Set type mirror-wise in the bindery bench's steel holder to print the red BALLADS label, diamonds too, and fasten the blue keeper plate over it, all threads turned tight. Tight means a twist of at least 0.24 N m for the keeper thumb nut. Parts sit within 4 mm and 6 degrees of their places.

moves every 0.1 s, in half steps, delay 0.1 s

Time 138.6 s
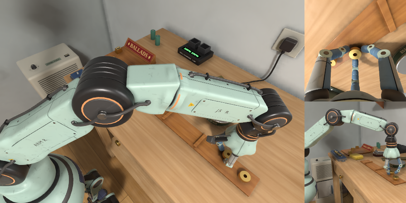C551 R564643307500600500544500590031t500477647i520512647m479513647e479560303

Rt500506496i491495495m508494495
Rt500508495i488494493m511492493
Ri489494495
Rm511494495
Rt500509496
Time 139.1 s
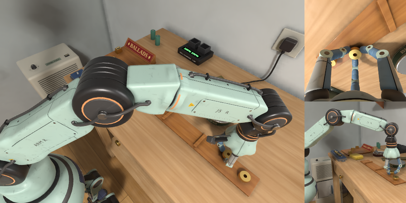C551 R564643307500600500544500590029t500478646i519510646m480511646e479560303

Rm511493495
Ri488494495
R500496500t500509496i488494494
R500482500m512492494
R498466502t500510496i487493494
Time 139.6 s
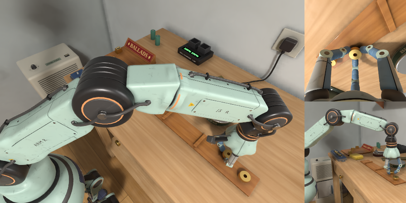C551 R564642307500600500544500590028t500478646i519511646m480512646e479560303

R483454510500490500500m513492494
R463452522500478500500t500511495i487493493m514491493
R433462543500460500500i486492493
R407478558500444500500
R392486567500434502500
